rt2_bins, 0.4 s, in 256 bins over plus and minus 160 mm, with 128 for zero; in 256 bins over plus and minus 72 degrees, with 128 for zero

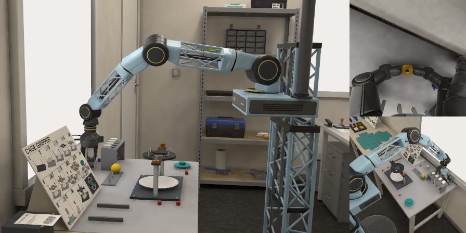R 877 -107 3, 1 0 -100, 25 -97 0, 23, tips 0 -25 156, 30 120 161, 0 21 158, -30 120 161. Base. Camera 515 1873 574, -3 -99 -15, -100 2 3

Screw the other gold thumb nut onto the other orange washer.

0 128 128 154 128 127 130 242 128 129 129 128 121 132 128 127 129 128 121 133 128 128 128
